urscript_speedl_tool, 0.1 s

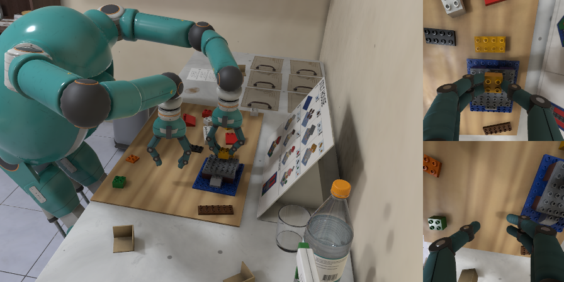R -91 659 951, 0 100 -1, 100 0 4, 45, tips 0 -32 145, 12 30 147, -12 31 147. L 70 662 1028, 0 100 2, 97 0 -25, 25, tips 0 20 144, 12 -22 146, -12 -22 146. Base. Camera 739, 2 52 85, 100 -4 0

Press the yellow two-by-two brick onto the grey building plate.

speedl(in_tool([0.000, 0.000, 0.000, 0.00, 0.00, 0.00]), a=5) # right
rq_move(163) # right
set_thumb([0.000, 0.000, 0.000]) # right
set_index([0.000, 0.000, 0.000]) # right
set_middle([0.000, 0.000, 0.000]) # right
speedl(in_tool([-0.002, -0.002, 0.007, 0.00, 0.00, 0.00]), a=5) # left
rq_move(234) # left
set_thumb([0.000, 0.000, 0.000]) # left
set_index([0.000, 0.000, 0.000]) # left
set_middle([0.000, 0.000, 0.000]) # left
set_base([0.000, 0.000, 0.00])
